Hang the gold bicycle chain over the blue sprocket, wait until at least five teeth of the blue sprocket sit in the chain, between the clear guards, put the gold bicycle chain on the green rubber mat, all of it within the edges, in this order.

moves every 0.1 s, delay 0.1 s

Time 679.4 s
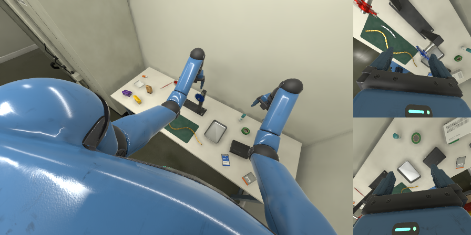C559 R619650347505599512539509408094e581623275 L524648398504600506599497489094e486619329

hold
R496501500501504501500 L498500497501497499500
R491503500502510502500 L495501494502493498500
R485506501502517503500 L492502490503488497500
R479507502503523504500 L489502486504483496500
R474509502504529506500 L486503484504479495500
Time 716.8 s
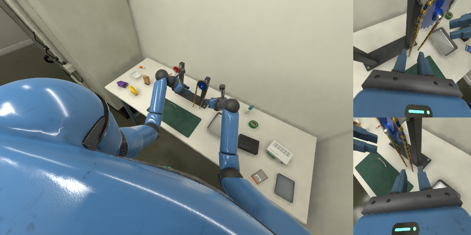C559 R548653373482567572597500524030e552643257 L516653394572567517523500403030e461642310

hold
hold
hold
hold
hold
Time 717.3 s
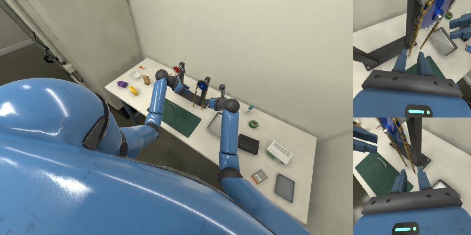C559 R548653373482567572597500524030e552643257 L516653394572567517523500403030e461642310

hold
hold
R499501503 L503500501
R498502507 L507501502
R498502510 L511503503
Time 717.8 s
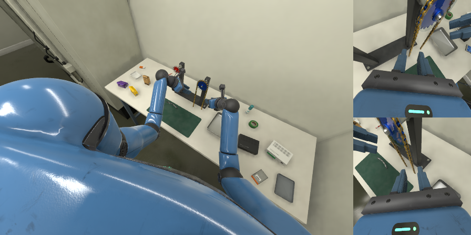C559 R548653374482567572597500524030e552643257 L517653394572567517523500403030e461641311

R497503513 L513504503
R496504515 L515504503
R496504517 L517504504
R496504516 L516504504
R496503514 L514504503
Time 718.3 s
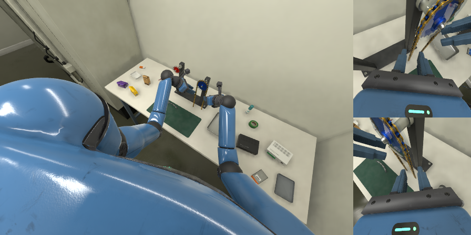C559 R546655381482567572597500524030e551640263 L525655396572567517523500403030e464640312

R497503510 L510502502
R498501506 L507501501
R499500502
L501500500
R500500500
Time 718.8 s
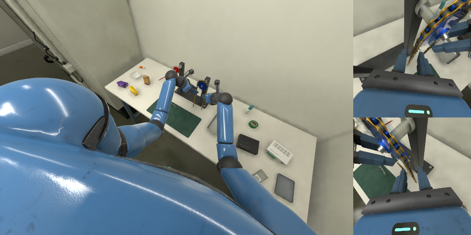C559 R545656386482567572597500524030e551637267 L530656397572567517523500403030e466639313

R500500500500500500470 L500500500500500500470
hold
hold
hold
hold
hold
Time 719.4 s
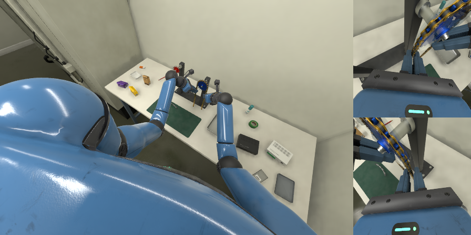C559 R545657387482567572597500524008e551637267 L530657397572567517523500403008e466639313

hold
hold
hold
hold
R503496497 L496496502
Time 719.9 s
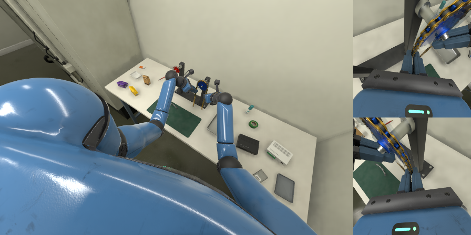C559 R545657387482567572597500524008e551637267 L530657397572567517523500403008e466639313

R507493494 L493492504
R510488492 L490488507
R513484490 L487483509
R513477490499500499500 L486477509501500501500
R512471491499499498500 L487471508502500502500
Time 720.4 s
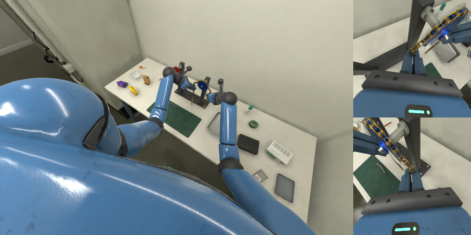C559 R549652383482567572597500524008e553638265 L525652400572567517524500403008e465637316

R510465493498499497500 L490465507502500503500
R507462494497499497500 L493462505502500503500
R504458497497498497500 L496459503503500503500
R503458498498498497500 L497458502502500503500
R501457498498499497500 L498457501502500503500
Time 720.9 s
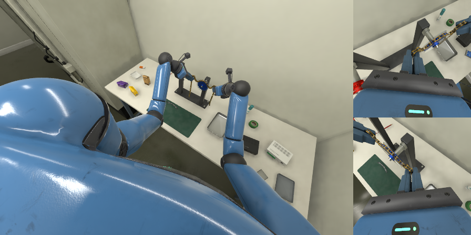C559 R554632380484571569596496527008e555633272 L520632404569570520524505403008e465631324

R500458498498499497500 L499458499502500503500
R497462495498499497500 L497462495503500502500
R493467491498499498500 L494467491503500500500
R487477484498499498500 L489477484504499499500
R482489478498499498500 L484488477505499498500
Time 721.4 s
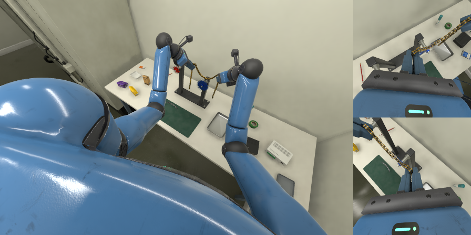C559 R553611377486574566595492529008e555624282 L519611402566571524524511403008e467624331

R477501474498498498500 L479502472505498497500
R474511472497496498500 L476512471505498498500
R472521474496495498500 L473521473504498500500
R471528476496494497500 L472527476502498503500
R471532478495492497500 L471532479502497505500
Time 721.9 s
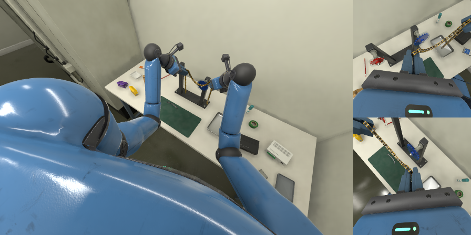C559 R540614364486578561593490534008e548629277 L507613388566567533528519406008e461636319

R471535480495492498500 L471536480502497505500
R470537480495492498500 L470538479501497506500
R469537479495491497500 L469538479501497507500
R470537479495491497500 L469537479502497507500
R471536479495491498500 L470535480502497506500
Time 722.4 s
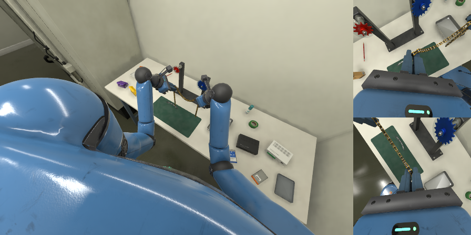C559 R523633352482584551586488550008e541639264 L490633377557572539531526408008e454648298

R473532481495492498500 L473532482501497505500
R477528484496493498500 L477529484501497505500
R482522488497495499500 L482523488501498504500
R488515491498497499500 L487515492501498503500
R494508495499498500500 L494507495
